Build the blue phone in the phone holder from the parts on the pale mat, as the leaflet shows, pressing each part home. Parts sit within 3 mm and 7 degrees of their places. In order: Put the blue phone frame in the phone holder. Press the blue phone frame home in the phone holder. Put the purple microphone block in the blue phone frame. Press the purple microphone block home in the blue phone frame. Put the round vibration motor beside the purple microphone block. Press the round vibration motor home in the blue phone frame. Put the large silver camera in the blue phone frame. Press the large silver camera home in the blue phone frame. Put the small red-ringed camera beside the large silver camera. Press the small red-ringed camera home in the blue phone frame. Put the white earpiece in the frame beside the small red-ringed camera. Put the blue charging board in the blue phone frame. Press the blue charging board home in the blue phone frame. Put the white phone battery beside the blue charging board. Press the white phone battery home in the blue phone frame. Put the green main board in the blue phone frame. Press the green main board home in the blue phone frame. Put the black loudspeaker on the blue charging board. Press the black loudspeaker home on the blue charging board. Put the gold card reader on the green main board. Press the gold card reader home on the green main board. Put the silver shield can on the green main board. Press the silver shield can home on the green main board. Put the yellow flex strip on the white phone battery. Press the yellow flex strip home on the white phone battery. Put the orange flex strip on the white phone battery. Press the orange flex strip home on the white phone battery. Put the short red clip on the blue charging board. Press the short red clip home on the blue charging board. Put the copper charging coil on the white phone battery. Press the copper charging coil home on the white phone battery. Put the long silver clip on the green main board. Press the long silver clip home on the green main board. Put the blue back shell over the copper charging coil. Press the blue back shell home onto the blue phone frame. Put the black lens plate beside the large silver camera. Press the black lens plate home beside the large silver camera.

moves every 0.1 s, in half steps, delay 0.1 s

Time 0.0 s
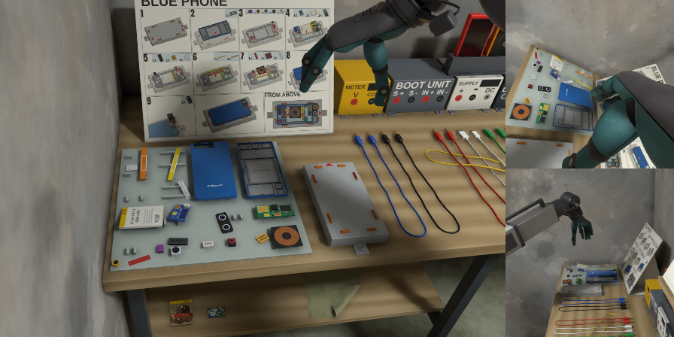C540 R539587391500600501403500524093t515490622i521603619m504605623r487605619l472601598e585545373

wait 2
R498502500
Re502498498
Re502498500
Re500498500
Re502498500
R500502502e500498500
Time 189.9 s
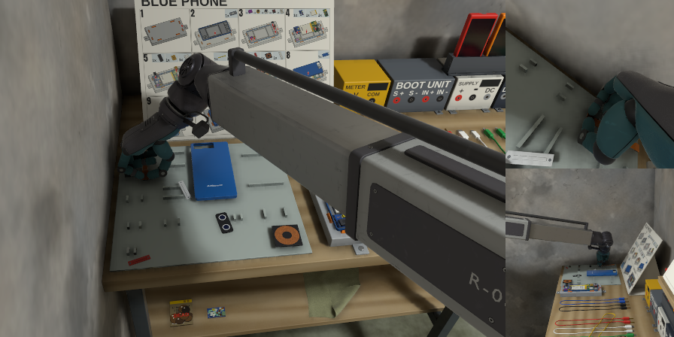C540 R458648404498600491402496479000t518537604i519557604m507533578r492529571l483531562e498593398

R509468496
R524452493
R548450486
R574460482
R593478476500502500500
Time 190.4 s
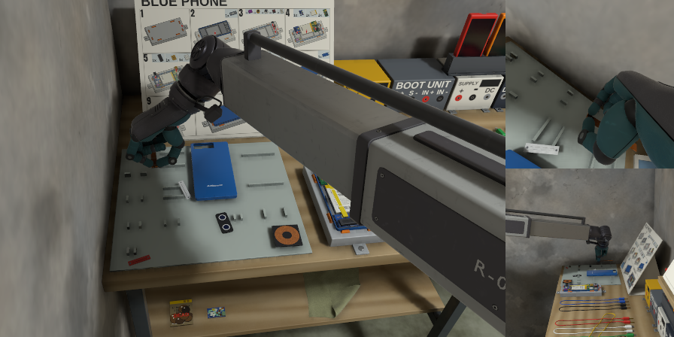C540 R468637402498600491402496479000t517537604i519557604m507533576r492529569l483531561e507583394

R600492473
R602500474
R602502474498502498500
R602502474
R602502474
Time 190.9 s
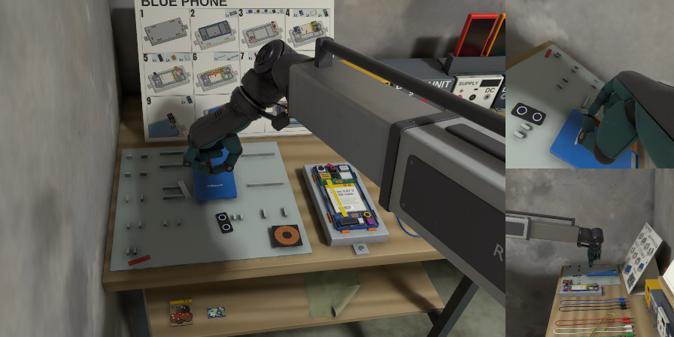C540 R495636395497600491402496481000t517537604i519557604m507533576r492529569l483531561e532582386

R602502474500502500500
R602502474
R602500474498502498500
R604500476
R604502476
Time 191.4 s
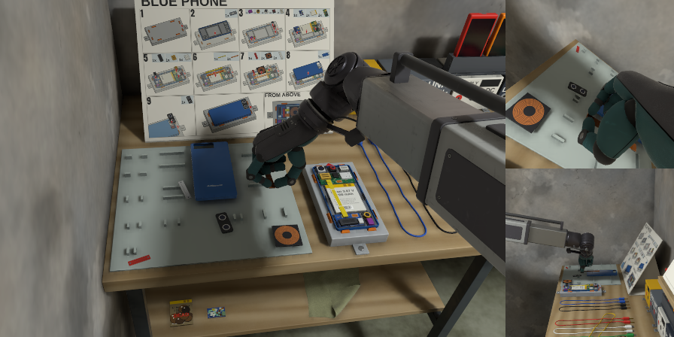C540 R523636388497600491402496483000t517537604i519557604m507533576r492529569l483531561e556582377

R602502474498502498500
R600502473
R600502475
R587504478
R567510484500502498500
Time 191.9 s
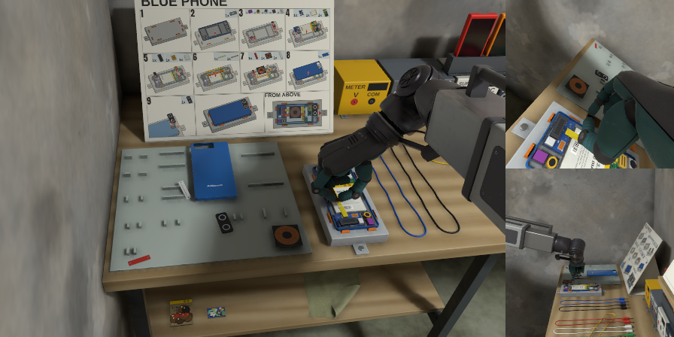C540 R549636382497600491401496484000t517537604i519557604m507533576r492529569l483531561e578582370

R541514489
R517516496
R502512498
R498506500
R498502500
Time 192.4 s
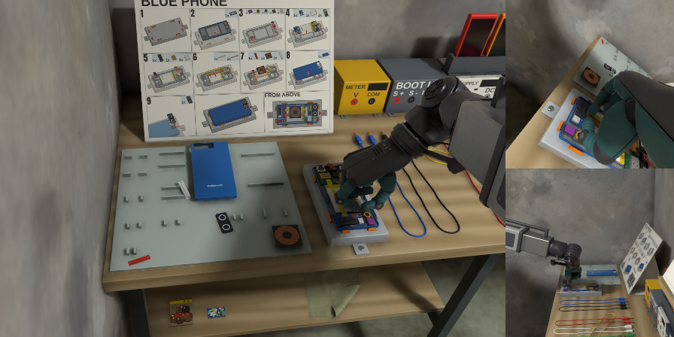C540 R555640380498600491401496485000t517537604i519557604m507533576r492529569l483531561e583584368

hold
hold
R495506505493494494500
R494514507490492492500
R494514507492494492500
R498508502
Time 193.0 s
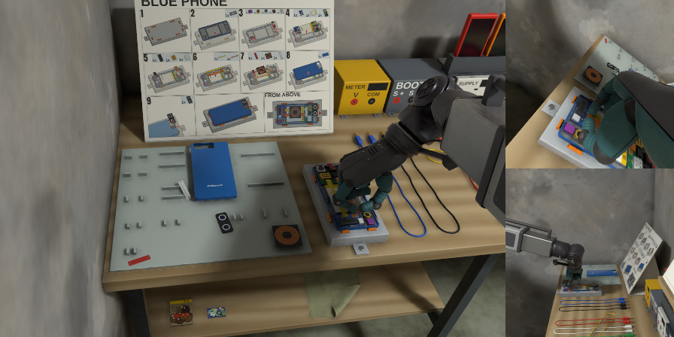C540 R554642381502599487402499482000t517537604i519557604m507533576r492529569l483531561e581586373

R498504500
R498504500
hold
hold
hold
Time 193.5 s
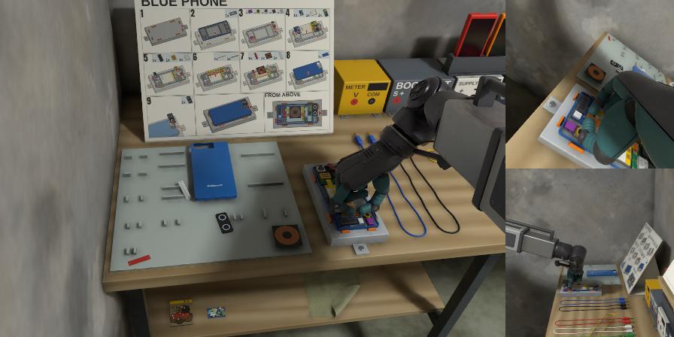C540 R554643381503599486402500481000t517537604i519557604m507533576r492529569l483531561e580587373

R500500500502504500500
R500500500502506500500
R500500500502504500500
Rt500502498i500497498
Rt500501499i500499499r500500499
Rt500499500i500501500r500499500
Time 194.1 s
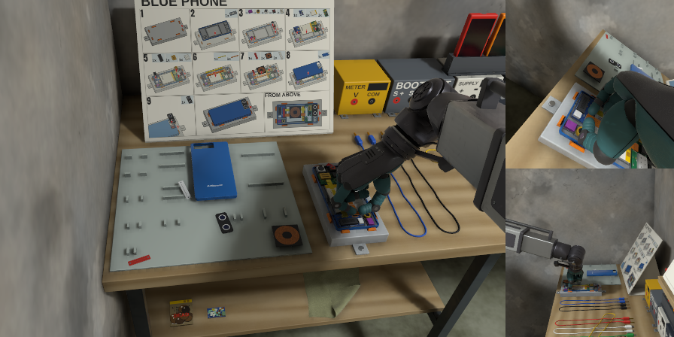C540 R555643381502599487401500484000t517537604i519557603m507533576r492529569l483531561e581587372

Rr499500500
Rt500498500r500500499
Rt500497500i499504501m500501503r500501502l500500502
Rt500499500m499502507r500502505l499501504
Rm499502507l499501505
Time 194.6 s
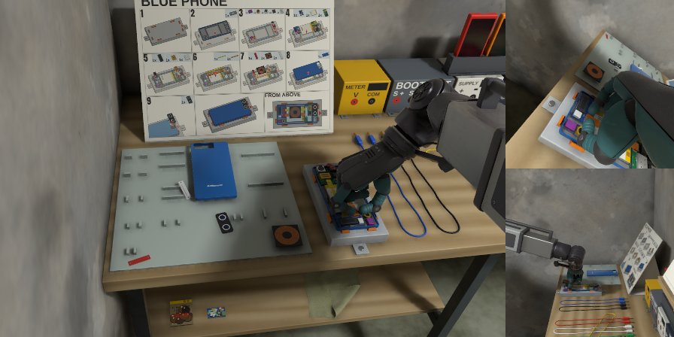C540 R555643381502599487401500484000t517535604i519559604m507534578r492529571l483531562e581587372

Rm500501505l500501505
Rm500501503r500501503l500501506
Rm500501503l500501502
Rm500501503r500500502l500501502
Rl500500502
R498498500l500500502
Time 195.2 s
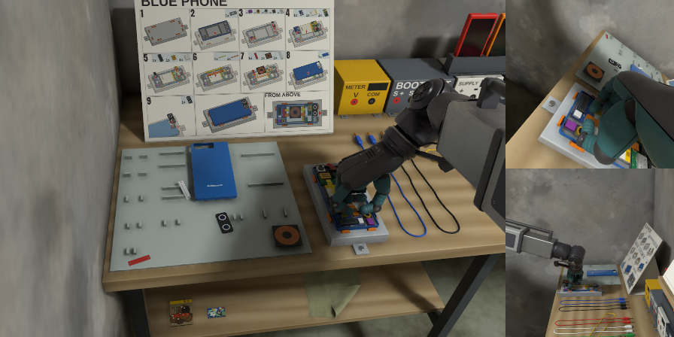C540 R555643381502599487401500484000t517535604i518561604m507536586r492531578l482532569e581587372

R498494500
R498490502500500498500
R497492522506500491500
R499496543514500485500
R500500555516498483500
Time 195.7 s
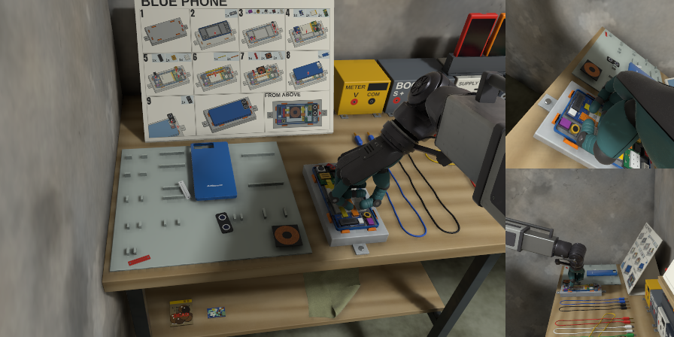C540 R555642386508599492401506484000t517535604i518561604m507536587r492531578l482532570e579584374

R498500553516498483500
R498498534511500488500
R499498512505500495500
hold
hold
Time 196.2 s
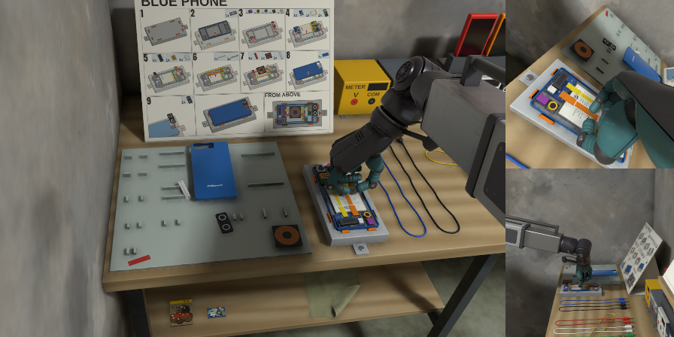C540 R555641394516599499402515484000t517535604i518561604m507536587r492531578l482532570e576582378

R497504497
R496510499
R498514500
R498514500
R500516500
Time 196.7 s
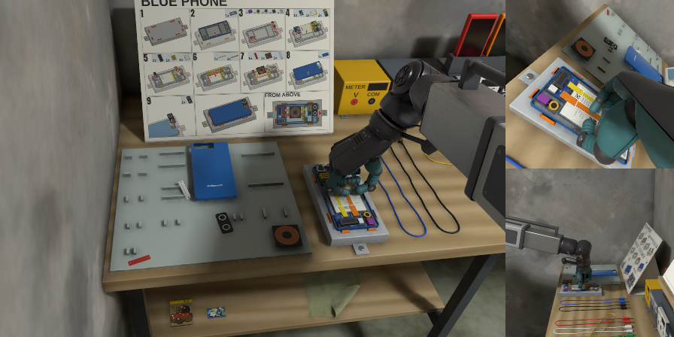C540 R555643394515599499402515484000t517535604i519559602m507536587r492531578l482532570e576583378

R500516500
R502514500i499502504
Ri499503505
Ri499504506
hold
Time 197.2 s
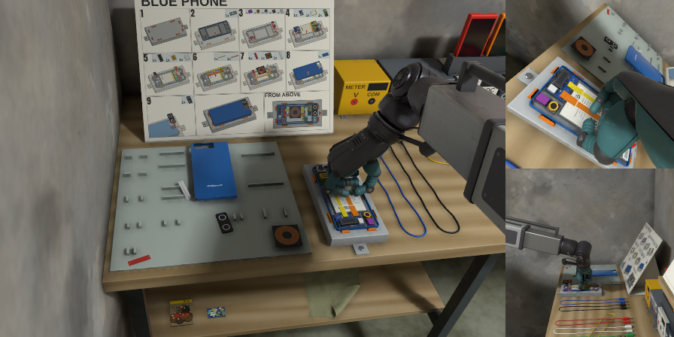C540 R554644394515599499402515484000t517535604i519558601m507536587r492531578l482532570e575584379

Ri498505507
Rt501500500i498506507
R504510499t501498500i498509508
R504504499t500494501i497514508
R500492498t499492500i496519508
R485476493500498500500t499490500i496524506
R462464485500496500500t499492501i496524504
